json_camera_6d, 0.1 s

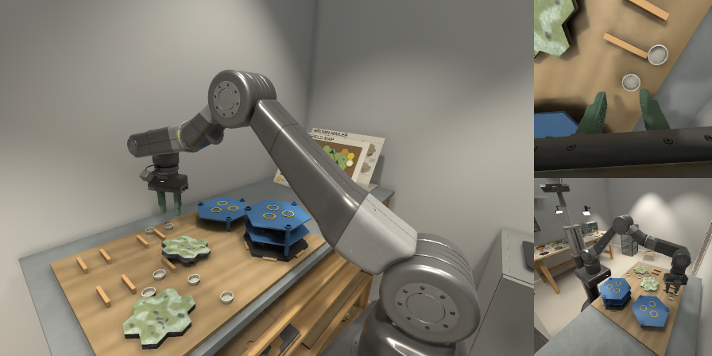R -310 105 816, -4 95 32, -98 -10 18, 40. Base. Camera 458, 5 -95 -32
{"arm": {"position": [-0.310, 0.105, 0.816], "rotation": [-0.198, 0.305, -0.932, -0.980, -0.097, 0.176], "gripper": 0.040}, "base": [0.000, 0.000, 0.000]}

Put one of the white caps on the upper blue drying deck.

{"arm": {"position": [-0.323, 0.123, 0.824], "rotation": [-0.197, 0.305, -0.932, -0.979, -0.103, 0.174], "gripper": 0.040}, "base": [0.000, 0.000, 0.000]}
